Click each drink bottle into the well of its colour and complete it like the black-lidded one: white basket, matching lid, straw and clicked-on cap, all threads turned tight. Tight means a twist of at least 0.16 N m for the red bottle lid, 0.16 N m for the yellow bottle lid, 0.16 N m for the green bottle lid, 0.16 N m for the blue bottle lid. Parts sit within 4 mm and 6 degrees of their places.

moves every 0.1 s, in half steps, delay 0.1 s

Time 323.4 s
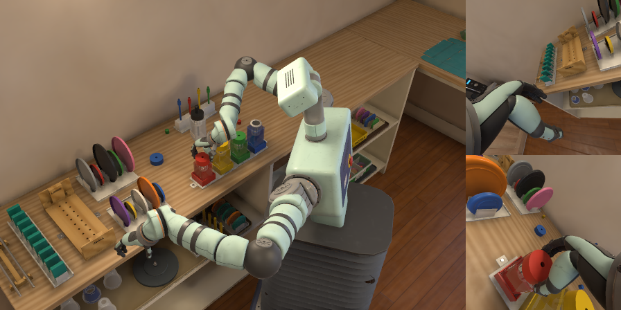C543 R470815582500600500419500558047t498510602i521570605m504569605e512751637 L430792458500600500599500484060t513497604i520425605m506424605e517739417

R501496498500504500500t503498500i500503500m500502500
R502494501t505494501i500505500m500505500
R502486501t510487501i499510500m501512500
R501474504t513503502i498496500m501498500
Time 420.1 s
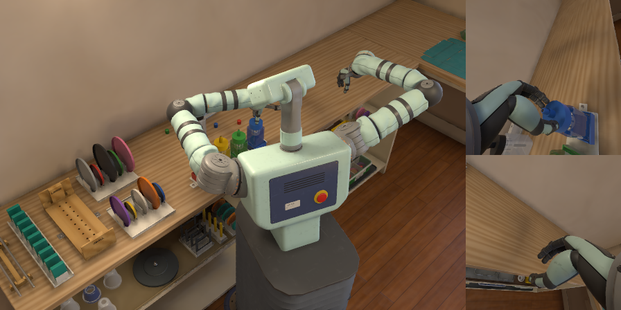C543 R612792664500600500477500597030t513518604i520561605m506561605e660739581 L522801628497600501504501400034t513485605i520438605m506439605e453756578

L472456496501494502500
L450474494499488504500
L426492491500482506500e460496477
L407506489498478507500
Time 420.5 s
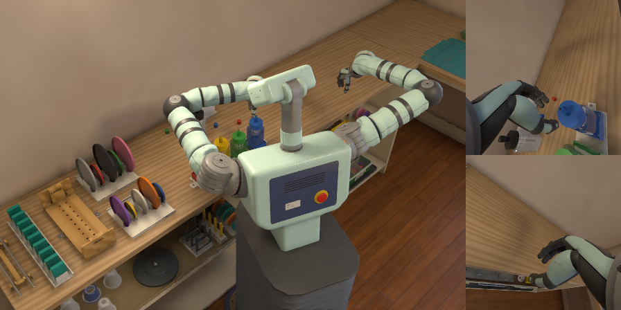C543 R612792664500600500477500597030t513518604i520561605m506561605e660739581 L514793628495600501510501401034t513484605i520437605m506437605e447751574

L398516489498476507500
L398520489498476509500
L398524489497476509500
L399524491497478509500
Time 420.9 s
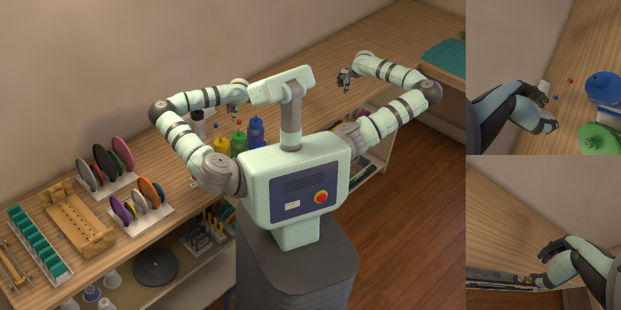C543 R612792664500600500477500597030t513518604i520561605m506561605e660739581 L492798626489599498527501404034t513484605i520437605m506437605e436752566

L399524491497478509500
L398524489496476507500
L398524489496476507500
L399524491497476509500
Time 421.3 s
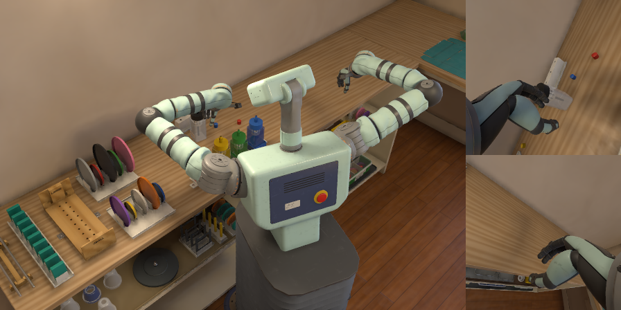C543 R612792664500600500477500597030t513518604i520561605m506561605e660739581 L469804624485599493544500410034t513484605i520437605m506437605e427754557

L399524491496476507500
L401524490496476507500
L399524491496478507500
L399524491494478508500
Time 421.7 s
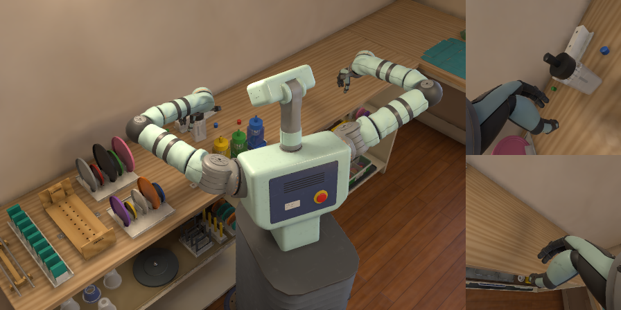C543 R612792664500600500477500597030t513518604i520561605m506561605e660739581 L447810622481597486559501420034t513484605i520437605m506437605e422756550

L399524491494476508500
L399524491495476506500
L399524491495476506500
L399524491493478506500
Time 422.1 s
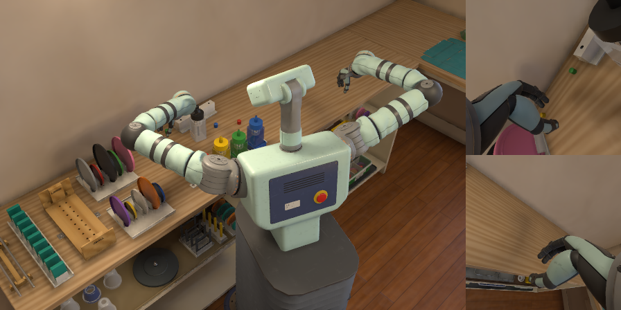C543 R612792664500600500477500597030t513518604i520561605m506561605e660739581 L425816620480596478573500432034t513484605i520437605m506437605e419759546

L399524491493478506500
L401528490495478506500
L412530491495480506500
L423532494495482506500
